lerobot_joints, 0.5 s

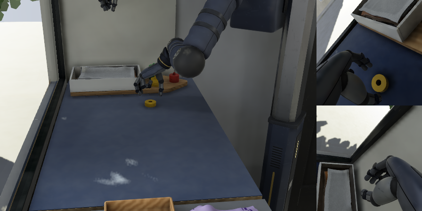R joints 93 -17 -84 49 57 -77 61, 623 195 1293, 0 0 -100, 99 13 0, 20, tips 15 29 124, 21 64 125, 4 65 125, -13 65 121, -28 66 109. L joints 0 52 -44 127 -2 -79 82, 372 257 991, 0 0 -100, -92 -38 0, 64, tips 15 -7 125, 24 -86 125, 7 -87 126, -10 -41 66, -21 -39 60. Torso joints 936. Base. Camera -416 1414 1544, 50 -77 -40, -84 -55 1
{"right_j1.pos": 93.4, "right_j2.pos": -17.4, "right_j3.pos": -84.1, "right_j4.pos": 48.9, "right_j5.pos": 56.9, "right_j6.pos": -76.9, "right_j7.pos": 61.3, "right_grip.pos": 21, "right_thumb_x.pos": 14.9, "right_thumb_y.pos": 29.3, "right_thumb_z.pos": 124.4, "right_index_x.pos": 20.9, "right_index_y.pos": 64.0, "right_index_z.pos": 125.1, "right_middle_x.pos": 3.9, "right_middle_y.pos": 64.7, "right_middle_z.pos": 125.0, "right_ring_x.pos": -12.9, "right_ring_y.pos": 64.6, "right_ring_z.pos": 121.4, "right_little_x.pos": -27.5, "right_little_y.pos": 66.4, "right_little_z.pos": 108.9, "left_j1.pos": 0.1, "left_j2.pos": 52.3, "left_j3.pos": -44.2, "left_j4.pos": 127.3, "left_j5.pos": -2.1, "left_j6.pos": -79.5, "left_j7.pos": 82.3, "left_grip.pos": 67, "left_thumb_x.pos": 14.7, "left_thumb_y.pos": -7.1, "left_thumb_z.pos": 124.7, "left_index_x.pos": 24.1, "left_index_y.pos": -85.9, "left_index_z.pos": 125.4, "left_middle_x.pos": 6.8, "left_middle_y.pos": -86.6, "left_middle_z.pos": 125.8, "left_ring_x.pos": -9.9, "left_ring_y.pos": -40.7, "left_ring_z.pos": 65.8, "left_little_x.pos": -21.1, "left_little_y.pos": -38.9, "left_little_z.pos": 59.5, "t1.pos": 936.0, "forward.pos": 0.0, "left.pos": 0.0, "turn_left.pos": 0.0}

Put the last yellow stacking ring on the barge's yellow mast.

{"right_j1.pos": 93.4, "right_j2.pos": -17.4, "right_j3.pos": -84.1, "right_j4.pos": 48.9, "right_j5.pos": 56.9, "right_j6.pos": -76.9, "right_j7.pos": 61.3, "right_grip.pos": 21, "right_thumb_x.pos": 15.0, "right_thumb_y.pos": 29.0, "right_thumb_z.pos": 124.4, "right_index_x.pos": 21.0, "right_index_y.pos": 64.3, "right_index_z.pos": 124.9, "right_middle_x.pos": 3.9, "right_middle_y.pos": 64.6, "right_middle_z.pos": 125.1, "right_ring_x.pos": -13.0, "right_ring_y.pos": 64.7, "right_ring_z.pos": 121.4, "right_little_x.pos": -27.5, "right_little_y.pos": 66.5, "right_little_z.pos": 108.9, "left_j1.pos": -1.3, "left_j2.pos": 50.0, "left_j3.pos": -45.5, "left_j4.pos": 121.9, "left_j5.pos": -5.4, "left_j6.pos": -75.1, "left_j7.pos": 83.3, "left_grip.pos": 67, "left_thumb_x.pos": 14.7, "left_thumb_y.pos": -6.8, "left_thumb_z.pos": 124.7, "left_index_x.pos": 24.1, "left_index_y.pos": -86.0, "left_index_z.pos": 125.4, "left_middle_x.pos": 6.7, "left_middle_y.pos": -86.7, "left_middle_z.pos": 125.8, "left_ring_x.pos": -10.0, "left_ring_y.pos": -40.7, "left_ring_z.pos": 66.0, "left_little_x.pos": -21.1, "left_little_y.pos": -38.9, "left_little_z.pos": 59.1, "t1.pos": 936.0, "forward.pos": 0.0, "left.pos": 0.0, "turn_left.pos": 0.0}
